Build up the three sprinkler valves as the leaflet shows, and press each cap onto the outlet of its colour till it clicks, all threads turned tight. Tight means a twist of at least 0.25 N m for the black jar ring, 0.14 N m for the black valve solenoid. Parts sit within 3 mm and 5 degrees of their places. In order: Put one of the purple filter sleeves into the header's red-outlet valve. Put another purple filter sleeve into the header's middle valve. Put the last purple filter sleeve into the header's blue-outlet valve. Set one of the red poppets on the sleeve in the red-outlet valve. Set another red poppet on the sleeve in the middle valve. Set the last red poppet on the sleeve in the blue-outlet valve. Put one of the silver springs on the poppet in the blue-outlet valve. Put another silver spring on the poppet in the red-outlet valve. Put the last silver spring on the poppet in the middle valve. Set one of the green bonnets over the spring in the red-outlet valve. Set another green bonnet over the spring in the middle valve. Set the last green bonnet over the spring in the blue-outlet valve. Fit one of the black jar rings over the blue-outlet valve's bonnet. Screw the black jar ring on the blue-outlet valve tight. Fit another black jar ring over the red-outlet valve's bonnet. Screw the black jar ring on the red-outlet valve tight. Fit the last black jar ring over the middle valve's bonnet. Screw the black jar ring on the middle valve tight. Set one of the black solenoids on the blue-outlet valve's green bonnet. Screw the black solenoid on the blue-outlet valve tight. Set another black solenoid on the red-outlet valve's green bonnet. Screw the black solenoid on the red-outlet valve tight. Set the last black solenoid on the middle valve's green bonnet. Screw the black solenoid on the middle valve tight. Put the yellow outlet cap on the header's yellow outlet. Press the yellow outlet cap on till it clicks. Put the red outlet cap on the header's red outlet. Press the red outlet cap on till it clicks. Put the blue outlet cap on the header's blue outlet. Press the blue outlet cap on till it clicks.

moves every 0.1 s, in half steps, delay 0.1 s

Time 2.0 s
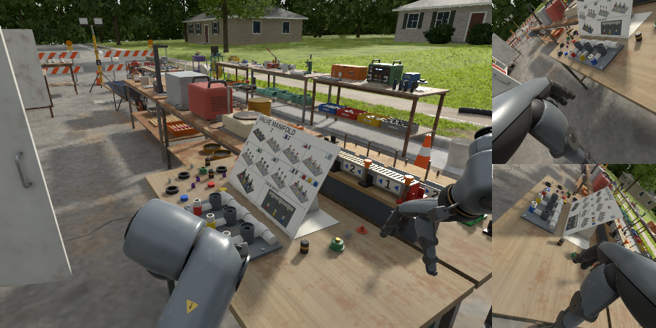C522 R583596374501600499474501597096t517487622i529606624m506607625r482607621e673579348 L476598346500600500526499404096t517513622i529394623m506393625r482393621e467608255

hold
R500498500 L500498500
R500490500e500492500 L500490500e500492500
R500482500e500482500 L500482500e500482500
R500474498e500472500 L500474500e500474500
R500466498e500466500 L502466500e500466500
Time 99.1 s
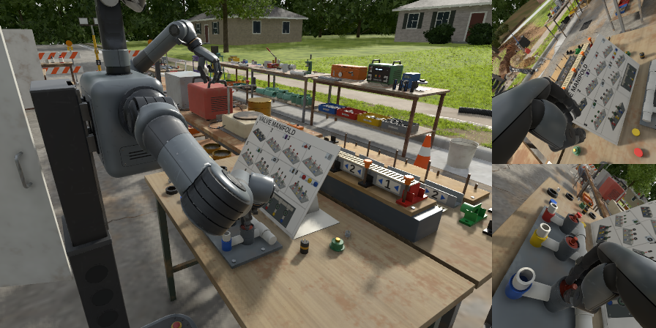C522 R499642464499600506476494597009t517533623i524558624m506559625r487542559e489560359 L461541580499600500401499513020t517471624i525435624m506435625r487460567e365544579

R500500500500498500500t500487500r500499505
Rt500486500i501507500r500499505
R501498496t500487501r500499504
R507478493500504500500t500487501i500501500
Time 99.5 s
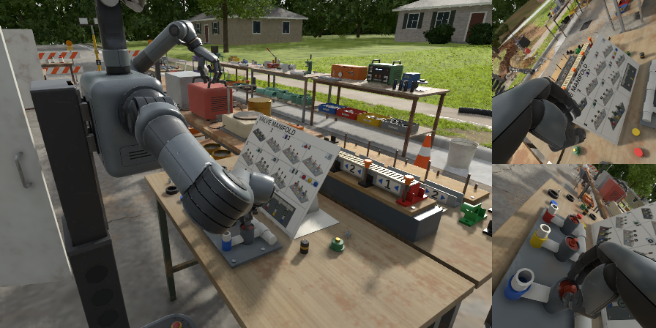C522 R499641465499600506475494597026t517527622i526570624m506570625r487541565e490560360 L461541581499600499401499513020t517471624i525435624m506435625r487460567e365544579

R517460491500508500500t500494501
R545470479500510500500t500504501
R577490465498514500500t500507500
R596504459498518500500t500506500
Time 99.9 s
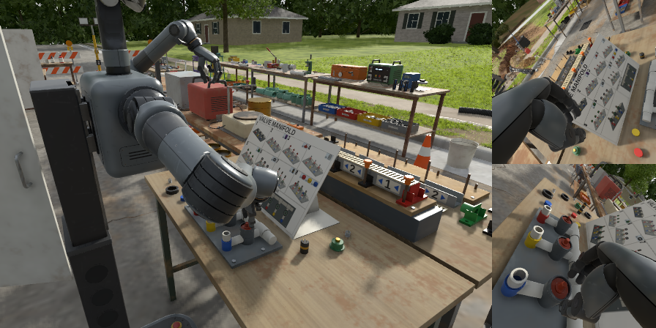C522 R506635461499600506481494598035t517519624i526570624m506570625r487540566e491550358 L461541580499600500401499513020t517471624i525435624m506435625r487460567e365544579

R600510460498518500500
R604512470498520500500
R605510484498524500500
R606510500498526500500
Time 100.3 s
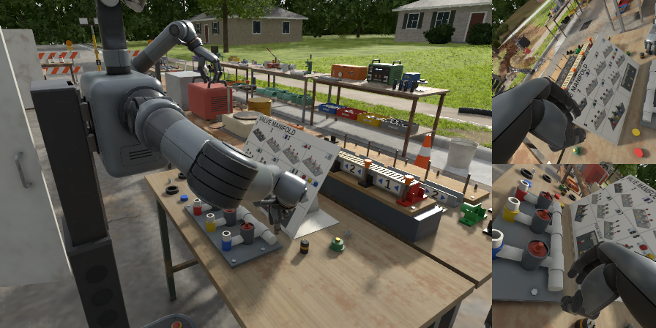C522 R529638454499600504496496600031t517523623i526570624m506570625r487540566e493551360 L461541580499600500401499513020t517471624i525435624m506435625r487460567e365544579

R604512513498526500500
R605512525498526500500
R602512533496526499500
R599512540496526499500
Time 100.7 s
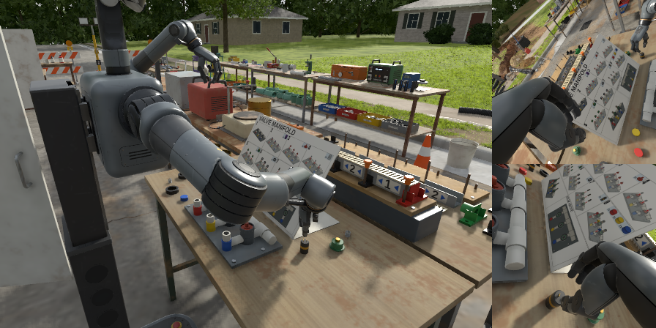C522 R553640457499600503516497599030t517523623i526570624m506570625r487540566e500563369 L461541580499600500401499513020t517471624i525435624m506435625r487460567e365544579

R598512544498526498500
R596512547498526498500
R595512547498524498500
R586510545498522498500
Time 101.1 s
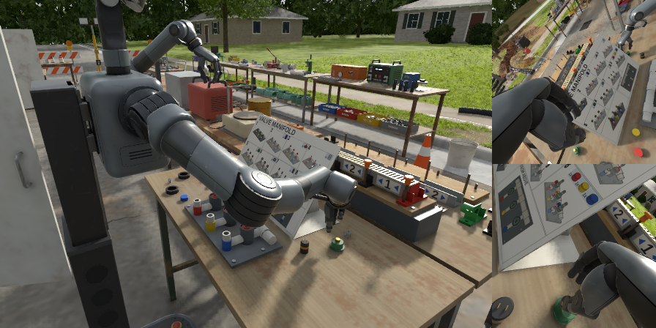C522 R574643467499600501535499594030t517523623i526570624m506570625r487540566e508572386 L461541580499600500401499513020t517471624i525435624m506435625r487460567e365544579

R573510539498520498500
R554516528498518498500
R534522518498514498500
R516514509500508498500
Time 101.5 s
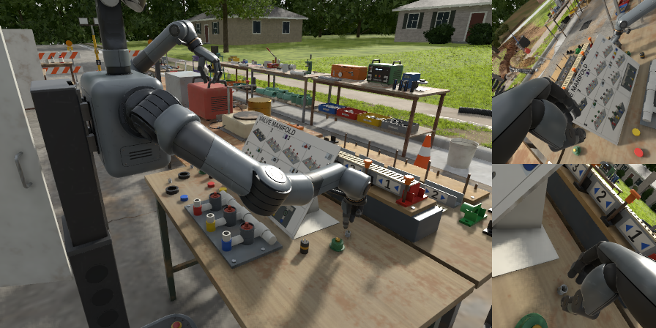C522 R589646474498600500548501588030t517523623i526570624m506570625r487540566e512575400 L461541580499600500401499513020t517471624i525435624m506435625r487460567e365544579

R504504501
hold
R500500498
hold
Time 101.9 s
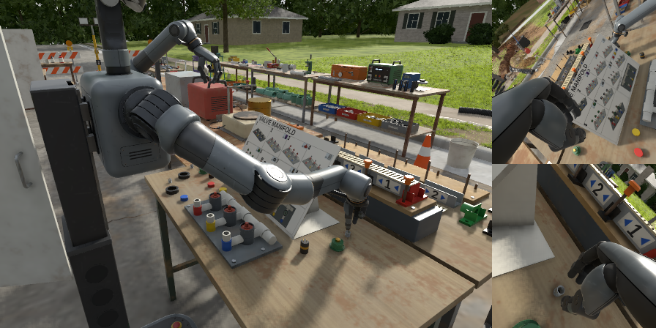C522 R590647475499600500550501587030t517523623i526570624m506570625r487540566e512576401 L461541580499600500401499513020t517471624i525435624m506435625r487460567e365544579

hold
R499514506
R498530511
R498538509
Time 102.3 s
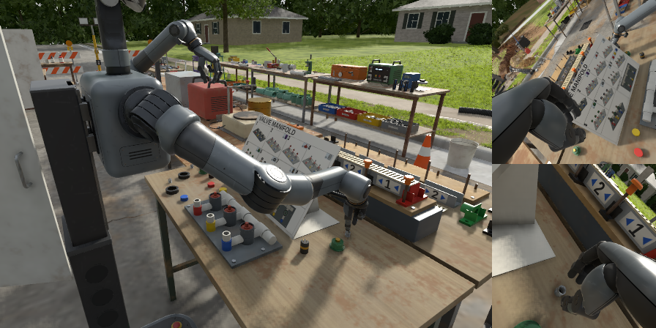C522 R590650476499600500550501587030t517523623i526570624m506570625r487540566e512577403 L461541580499600500401499513020t517471624i525435624m506435625r487460567e365544579

R499538506
R500532502
R500524500
R498514498
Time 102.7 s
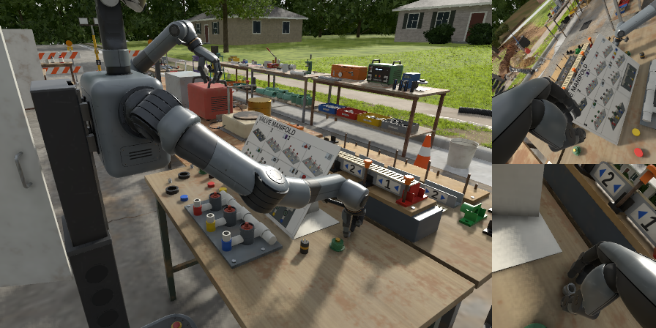C522 R590658477499600500550501587030t517523623i526570624m506570625r487540566e511580407 L461541580499600500401499513020t517471624i525435624m506435625r487460567e365544579

hold
hold
hold
Rt500502500i500498500m500497500
Rt500504500i500496500m500495500
